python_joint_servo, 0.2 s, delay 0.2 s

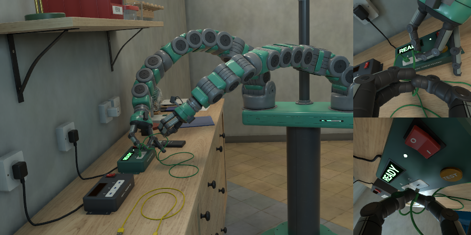R joints 18 18 14 16 38 15 144, 809 -487 866, 65 29 -71, -70 60 -40, 43, tips 0 -3 140, 12 103 128, -12 9 146. L joints -55 24 15 6 31 14 -1, 793 -402 915, 40 -68 -62, -88 -9 -47, 0, tips 0 7 130, 12 -3 130, -12 -2 132. Camera 1986 240 1279, -88 -42 -22, -42 91 -8
right.servo_j([0.308, 0.321, 0.236, 0.282, 0.669, 0.257, 2.515])
right.gripper.move(0.043)
right.move_thumb(0.000, -0.003, 0.140)
right.move_index(0.012, 0.103, 0.128)
right.move_middle(-0.012, 0.009, 0.146)
left.servo_j([-0.962, 0.423, 0.270, 0.106, 0.548, 0.240, -0.013])
left.gripper.move(0.000)
left.move_thumb(0.000, 0.007, 0.130)
left.move_index(0.012, -0.003, 0.130)
left.move_middle(-0.012, -0.002, 0.132)

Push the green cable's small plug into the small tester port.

right.gripper.move(0.035)
right.move_thumb(0.000, -0.009, 0.147)
right.move_index(0.012, 0.103, 0.129)
right.move_middle(-0.012, -0.003, 0.141)
left.servo_j([-0.965, 0.416, 0.266, 0.117, 0.540, 0.231, -0.012])
left.move_thumb(0.000, 0.005, 0.128)
left.move_index(0.012, -0.002, 0.129)
left.move_middle(-0.012, 0.002, 0.129)
